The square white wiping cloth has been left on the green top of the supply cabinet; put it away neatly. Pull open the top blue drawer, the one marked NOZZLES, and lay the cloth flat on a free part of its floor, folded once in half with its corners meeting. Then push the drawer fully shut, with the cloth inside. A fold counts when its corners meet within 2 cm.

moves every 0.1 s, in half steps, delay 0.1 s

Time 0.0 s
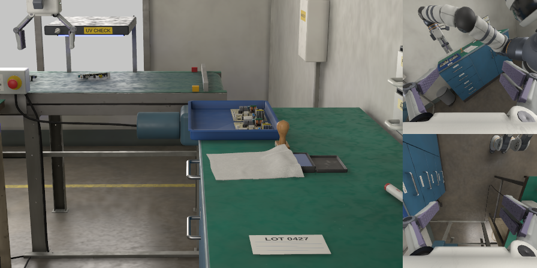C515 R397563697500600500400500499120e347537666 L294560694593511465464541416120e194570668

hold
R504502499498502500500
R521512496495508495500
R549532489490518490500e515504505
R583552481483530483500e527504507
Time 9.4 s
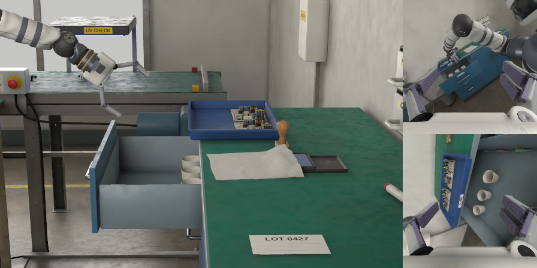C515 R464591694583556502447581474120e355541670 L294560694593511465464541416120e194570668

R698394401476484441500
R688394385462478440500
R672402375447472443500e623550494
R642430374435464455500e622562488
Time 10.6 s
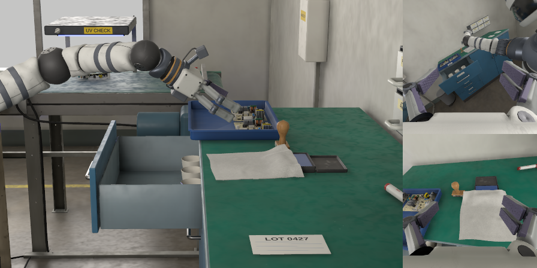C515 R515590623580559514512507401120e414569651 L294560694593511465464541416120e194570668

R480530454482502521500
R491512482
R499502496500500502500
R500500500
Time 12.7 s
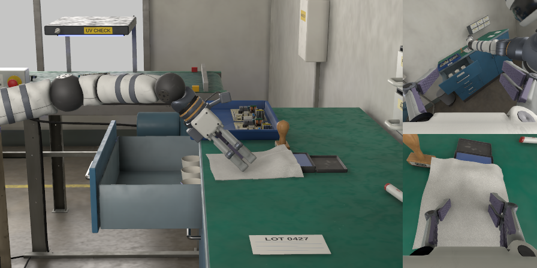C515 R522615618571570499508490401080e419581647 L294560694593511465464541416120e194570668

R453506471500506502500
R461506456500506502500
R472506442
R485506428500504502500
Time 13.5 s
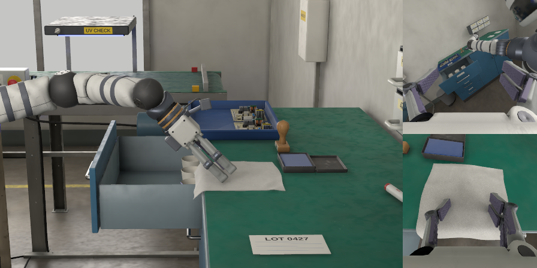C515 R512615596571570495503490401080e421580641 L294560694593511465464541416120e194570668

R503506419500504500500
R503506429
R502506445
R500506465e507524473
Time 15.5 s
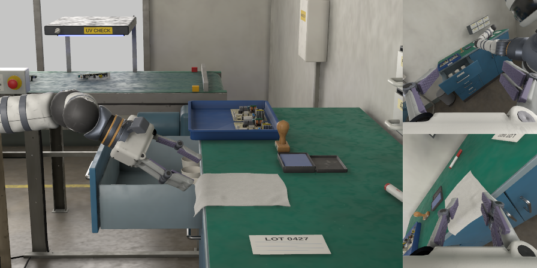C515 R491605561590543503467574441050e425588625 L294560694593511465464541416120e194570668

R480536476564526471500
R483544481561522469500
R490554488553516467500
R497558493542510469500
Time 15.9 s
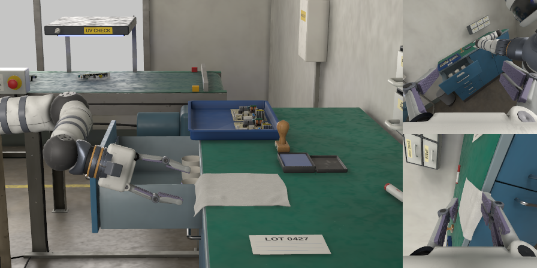C515 R487612557598522502478596485050e425590622 L294560694593511465464541416120e194570668

R500540498524506480500
R500516500
hold
R500500500
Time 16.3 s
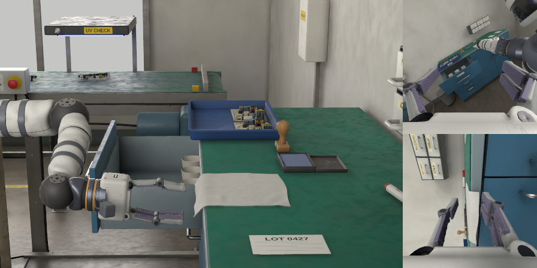C515 R487619556600510501490600500050e425592620 L294560694593511465464541416120e194570668

hold
hold
R516512503500500500490
R534522504
R544518504
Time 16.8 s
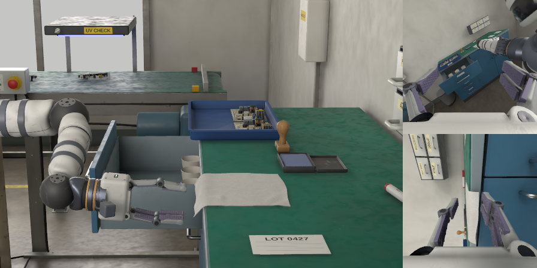C515 R489620557599510501490599500050e425592619 L294560694593511465464541416120e194570668

R542506502
R526492501500500502493
R508484500500500502492
R494482499500500500500
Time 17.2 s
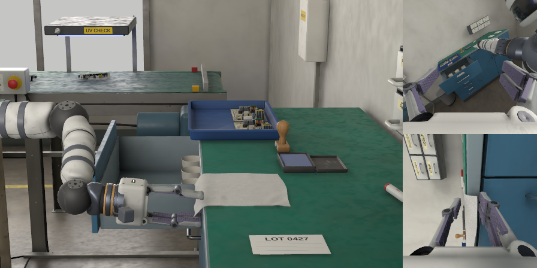C515 R496621557599511501489599500035e425593619 L294560694593511465464541416120e194570668

R490484500
R494490501
hold
R500498500
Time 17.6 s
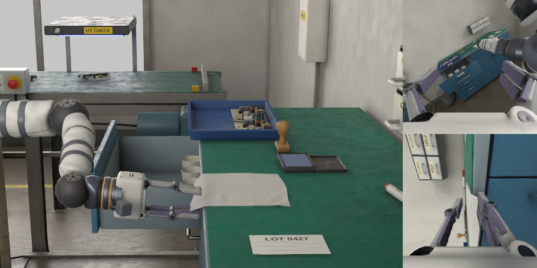C515 R495618557599510501490599500032e425592620 L294560694593511465464541416120e194570668

R500500500500500500491
hold
hold
hold
hold
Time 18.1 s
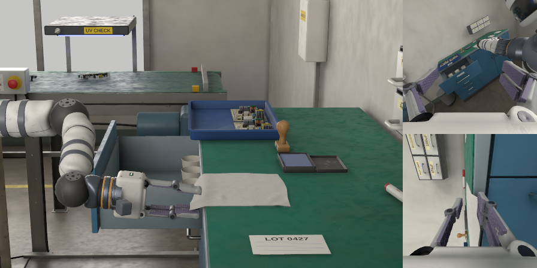C515 R495618557599510501490599500026e425592620 L294560694593511465464541416120e194570668

hold
R500500498500500500489
hold
hold
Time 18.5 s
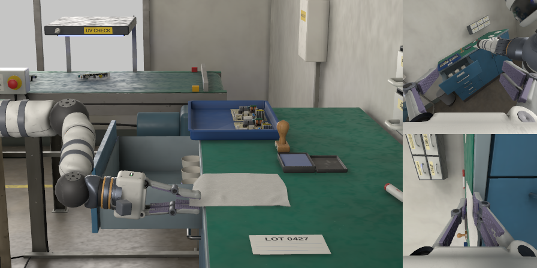C515 R495618557599510501490599500012e425592620 L294560694593511465464541416120e194570668

hold
R502502500
R506504501
R510506502
hold
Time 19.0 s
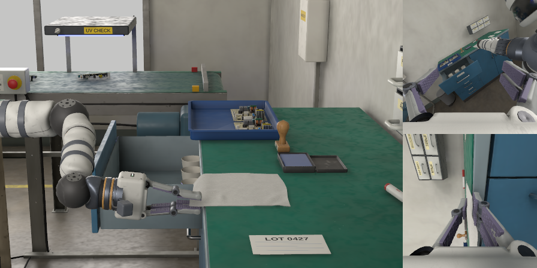C515 R496619557599510501490599500011e425592619 L294560694593511465464541416120e194570668

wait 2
R500500500500500500488
hold
R500502500
hold
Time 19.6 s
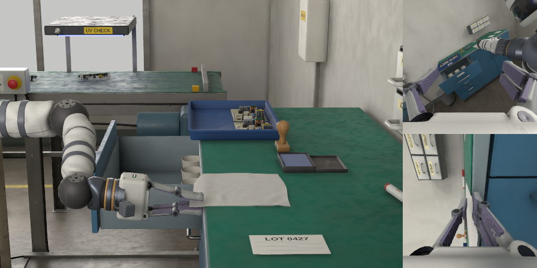C515 R496619557599510501490599500011e425593619 L294560694593511465464541416120e194570668

hold
hold
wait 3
R500496502478496500500
R501492506455492502500
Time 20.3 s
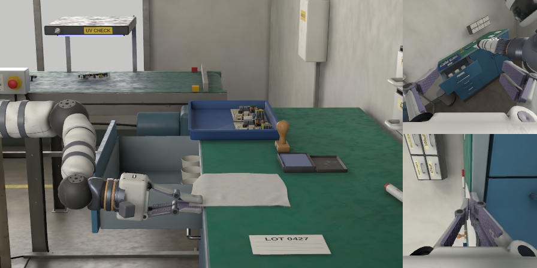C515 R496619557599510501490599499002e425593619 L294560694593511465464541416120e194570668

R500492508443490502500
R500492510443490502500
R500492510441490499500
R502490511441490499500
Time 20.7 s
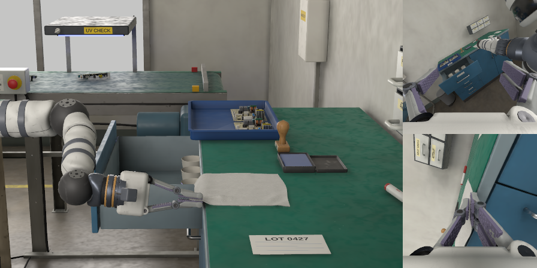C515 R496618559599512503490591461002e425592621 L294560694593511465464541416120e194570668

R500492508441490501500
R500492508443490502500
R500492508443488502500
R502492509443486502500
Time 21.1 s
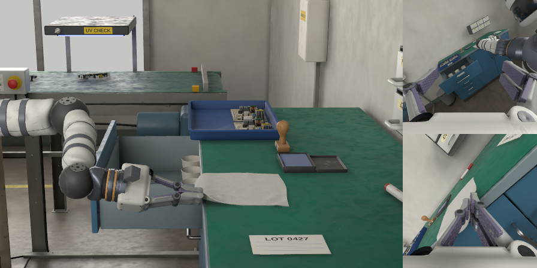C515 R496616561599514505494568427002e425591622 L294560694593511465464541416120e194570668

R502492509443484502500
R502490509443482502500
R500490508444480504500
R500490508444478504500
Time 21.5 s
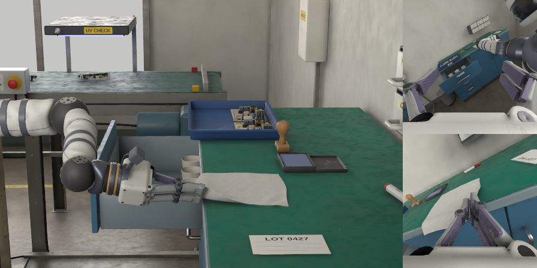C515 R497614562598519510503534406002e425592622 L294560694593511465464541416120e194570668

R501492506446478504500
R503492507446478504500
R503492507446480504500
R500492508446480504500
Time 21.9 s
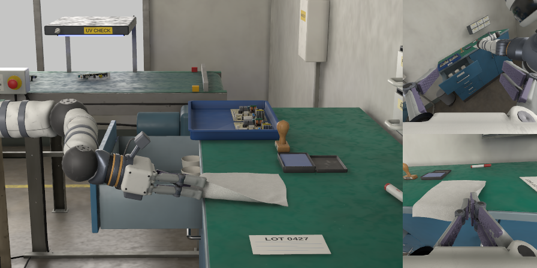C515 R497613564595527516517497402002e425593620 L294560694593511465464541416120e194570668

R500490508446478504500
R501492506451480503500
R501494504467486502500
hold
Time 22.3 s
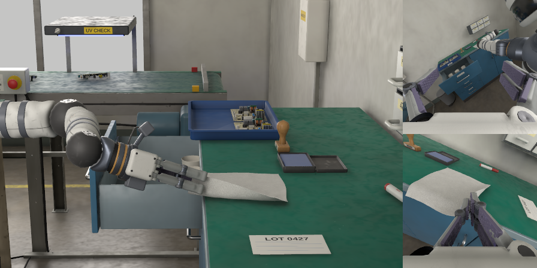C515 R497611565592536517531464412002e425592620 L294560694593511465464541416120e194570668

R500500500
hold
hold
R508488512491500502500
